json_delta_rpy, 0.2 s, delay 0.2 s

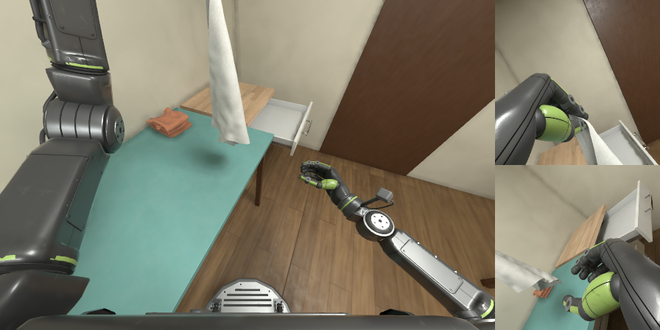R 439 -182 997, 37 93 -1, 93 -37 0, 33, tips 15 23 124, 21 71 126, 4 71 125, -12 71 121, -27 73 109. L 599 71 1419, 42 -52 -74, -69 35 -64, 0, tips 14 -41 125, 21 -50 125, 4 -51 127, -13 -47 122, -28 -49 109. Base. Head 0 48. Camera 101 -1 1403, 67 0 -74, 0 -100 0

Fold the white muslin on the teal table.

{"left": {"position": {"x": -4.0, "y": -0.3, "z": -2.5}, "rotation": {"roll": 3.3, "pitch": -2.1, "yaw": -3.2}}}
